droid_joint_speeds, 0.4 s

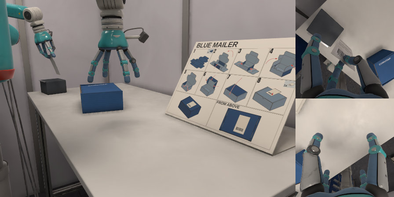R joints 113 83 -125 126 -80 59 54, 362 -340 168, 1 1 -100, -100 0 -1, 126, tips 0 -72 123, 73 0 123, 0 73 123, -73 0 123. L joints 41 106 -39 140 -92 69 56, 333 383 213, 28 1 -96, 96 4 28, 0, tips 0 4 122, 75 0 122, 0 -5 123, -85 0 118. Torso joints 519. Base. Camera 74 -947 244, 54 82 -21, 83 -55 -2

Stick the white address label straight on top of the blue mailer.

[0.00, 0.00, 0.00, 0.00, 0.00, 0.00, 0.00, 0.00, 0.000, 0.000, 0.000, 0.000, 0.000, 0.000, 0.000, 0.000, 0.000, 0.000, 0.000, 0.000, 0.60, -1.09, -0.26, -0.01, -0.41, 0.76, 0.57, 1.00, 0.000, 0.000, 0.000, 0.000, 0.000, 0.000, 0.000, 0.000, 0.000, 0.000, 0.000, 0.000, 0.001, 0.000, 0.000, 0.000]
